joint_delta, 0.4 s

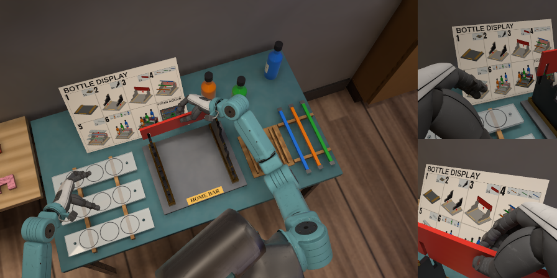R joints 47 14 -17 80 53 -68 23, 619 -93 222, -7 67 -74, 99 12 2, 3, tips 17 40 123, 21 59 123, 4 57 120. L joints 15 55 -3 116 75 -60 36, 474 264 241, 0 -64 -77, -100 1 0, 96, tips 15 12 123, 21 -106 124, 4 -106 125. Torso joints 314. Base. Camera 32 51 1493, 35 -15 -93, -37 -93 1

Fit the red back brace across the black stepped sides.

R479494498471504536465497t501514495i500493497m500494497 Lt500500500i500500500m500500500
